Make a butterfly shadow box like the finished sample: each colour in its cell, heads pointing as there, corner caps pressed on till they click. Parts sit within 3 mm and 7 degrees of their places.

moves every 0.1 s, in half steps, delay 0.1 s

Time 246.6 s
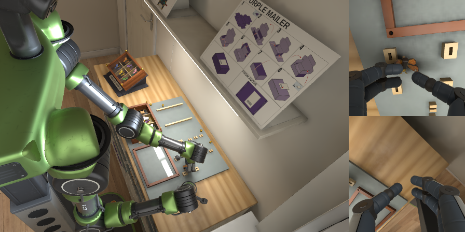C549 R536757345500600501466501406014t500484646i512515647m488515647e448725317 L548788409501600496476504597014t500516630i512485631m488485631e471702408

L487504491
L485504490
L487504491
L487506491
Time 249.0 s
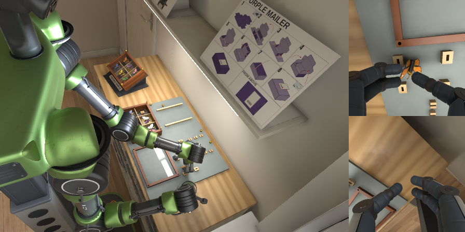C549 R536757345500600501466501406014t500484646i512515647m488515647e448725317 L544783405501600496476504597014t500516629i512485631m488485631e465707407

hold
hold
hold
hold
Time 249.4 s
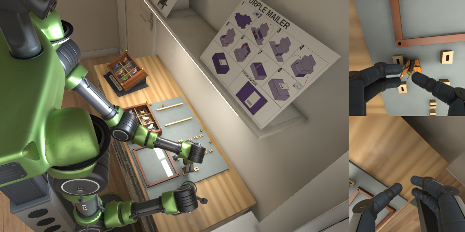C549 R536757345500600501466501406014t500484646i512515647m488515647e448725317 L544783405501600496476504597014t500516629i512485631m488485631e465707407

L497500501
L498508513500502500500
L499516524500504500500
L499522533500506500500
L499522533500506500500
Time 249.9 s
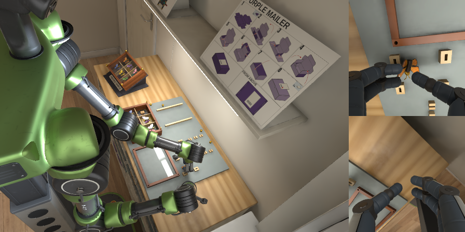C549 R536757345500600501466501406014t500484646i512515647m488515647e448725317 L545784407501600496477504597014t500516629i512485631m488485631e465707408

L498524521
L498524508
L499520497
L500512491
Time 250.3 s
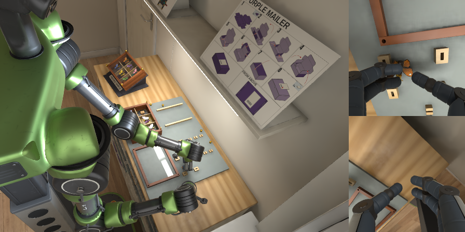C549 R536757345500600501466501406014t500484646i512515647m488515647e448725317 L545789411500600496479504598014t500516629i512485631m488485631e466706409

L501504489
L500502487
L500500487
L500502487
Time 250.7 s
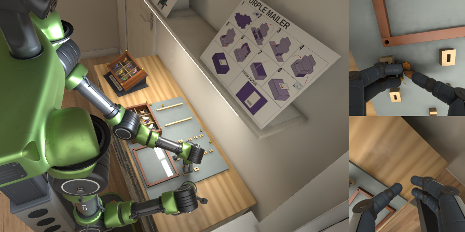C549 R536757345500600501466501406014t500484646i512515647m488515647e448725317 L545790409501600496479504598014t500516629i512485631m488485631e468705408

L500502487
L500502487
L499502488
L500504491
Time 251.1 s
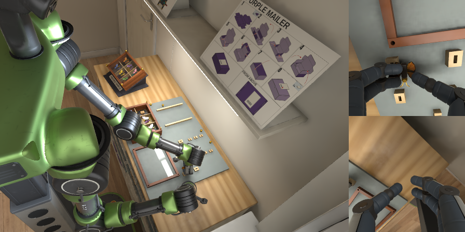C549 R536757345500600501466501406014t500484646i512515647m488515647e448725317 L546790406501600496479504598014t500516629i512485631m488485630e469704407

L499504493t500501501
L498506495
L497508496m500500501
L496510498
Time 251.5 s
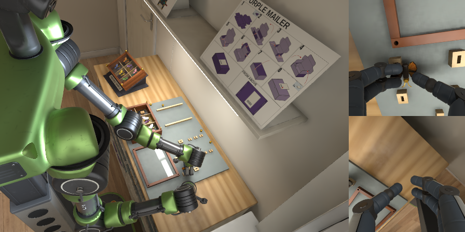C549 R536757345500600501466501406014t500484646i512515647m488515647e448725317 L546791405501600496479504598014t500516629i512485631m488485630e470703406

hold
hold
hold
Lt500501501i500505500m500504501
L496510498
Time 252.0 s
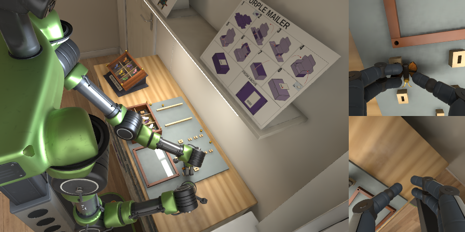C549 R536757345500600501466501406014t500484646i512515647m488515647e448725317 L546791405501600496479504598014t500516629i512485631m488486630e470703406

Li500505500m500504501
Li500500499m500504501
Lm500504500
Lt500501501m500504501
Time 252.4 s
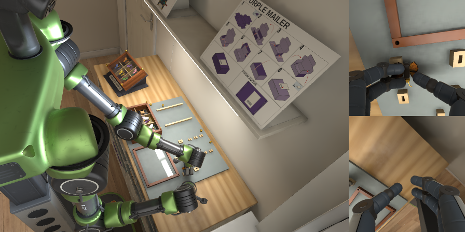C549 R536757345500600501466501406014t500484646i512515647m488515647e448725317 L546791405501600496479504598011t500518629i512487631m488493630e471703406

Lt500499500i500503499m500499500
Lt500497499i500504499m500499500
L496506500
L496500500
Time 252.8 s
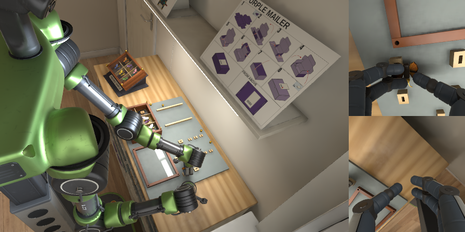C549 R536757345500600501466501406014t500484646i512515647m488515647e448725317 L546791405501600496479504598010t500517628i512487631m488494629e471703406

L496494500
L495488502t500498500i500503499m500501500
Li500503499
L495492502
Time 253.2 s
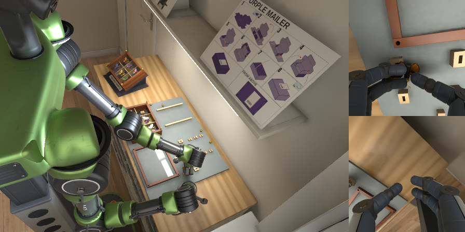C549 R537757345500600501466501406014t500484646i512515647m488515647e448725317 L546790405501600496479504598004t500514628i512491629m488495629e470703406

Lt500499502i500502501m500501501
Lt500498502i500503502m500501502
Lt500497501i500503501
Lt500496500
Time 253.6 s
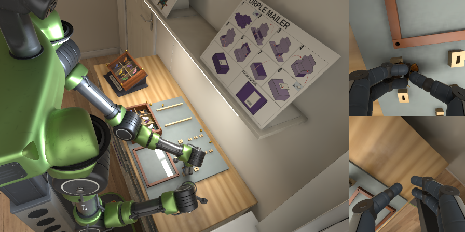C549 R536757345500600501466501406014t500484646i512515647m488515647e448725317 L546790405501600496479504598000t500512629i512494631m488496630e469704406

Lt500495500
Lt500496500
Lt500500499i500501500m500501499
L497502501t500498498i500503499m500503498
L497506501t500497498i500504498
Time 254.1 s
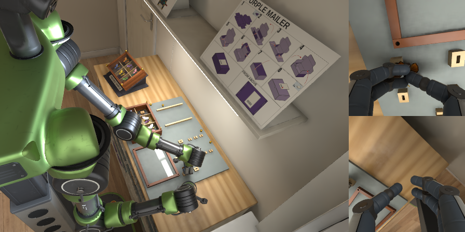C549 R536757345500600501466501406014t500484646i512515647m488515647e448725317 L546790405501600496479504598000t500507629i512496630m488496631e469704406

L497506501
L497504501t500500501i500501500m500501500
Lt500501500
Lt500500501
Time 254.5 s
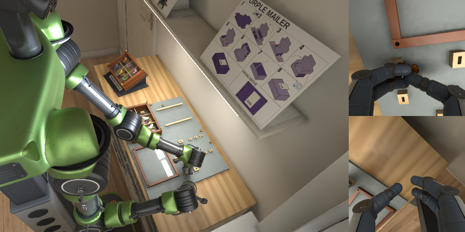C549 R536757345500600501466501406014t500484646i512515647m488515647e448725317 L546791405501600496479504598000t500506628i512497630m488497630e469703406

Lt500498499i500502499m500502499
hold
hold
Li500501499m500501499
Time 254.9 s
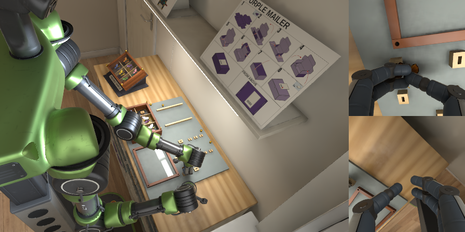C549 R536757345500600501466501406014t500484646i512515647m488515647e448725317 L546791405501600496479504598000t500506628i512498630m488497630e470703406

Lt500502500i500497499m500497499
Lt500507501i500491500m500491500
Lt500509502i500489501m500489501
Lt500509502i500491501m500490501
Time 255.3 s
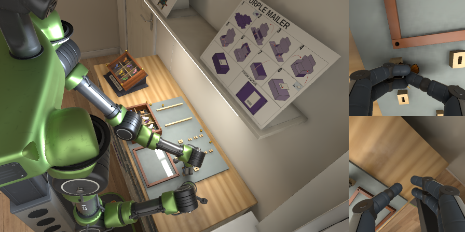C549 R536757345500600501466501406014t500484646i512515647m488515647e448725317 L546791405501600496479504598000t500508628i512494629m488494629e470703406

Lt500505501m500494501
Li500497500
hold
L496498503
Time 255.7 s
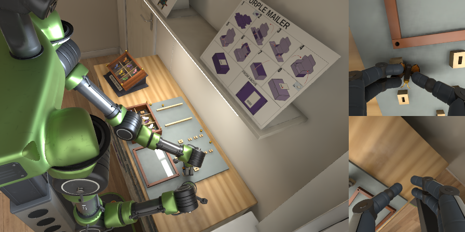C549 R536757345500600501466501406014t500484646i512515647m488515647e448725317 L546791405501600496479504598013t500516629i512486630m488485630e470703406

L496490503
L496480503
L497470501
L497470501
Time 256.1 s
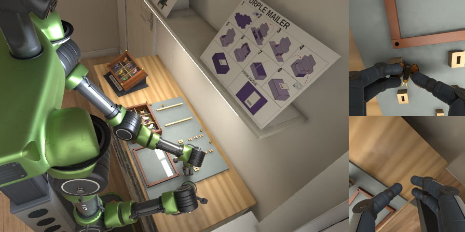C549 R536757345500600501466501406014t500484646i512515647m488515647e448725317 L546790405501600496479504598014t500516629i512485630m488485631e469704406

L497478501
hold
hold
hold
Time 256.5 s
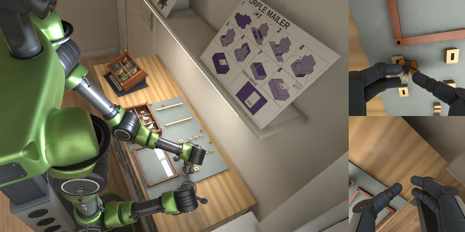C549 R536757345500600501466501406014t500484646i512515647m488515647e448725317 L546786405501600496479504598015t500516629i512485630m488485631e467705407

L498510499498504499500
L498522499498508499500
L498532499
L500534500
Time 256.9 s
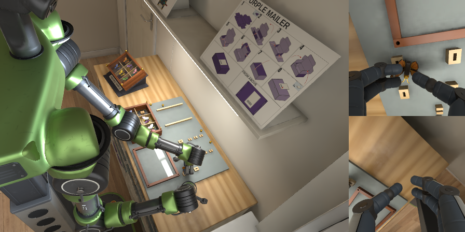C549 R536757345500600501466501406014t500484646i512515647m488515647e448725317 L546788405501600495482505598015t500516629i512485630m488485631e467705407

L500524500
hold
L495508502
Lt500502502i500500501
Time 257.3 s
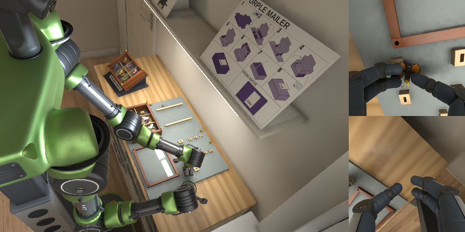C549 R536757345500600501466501406014t500484646i512515647m488515647e448725317 L546791405501600495483505598012t500515628i512485630m488486630e470703406

hold
Lt500503503
Li500499501
Lt500504503
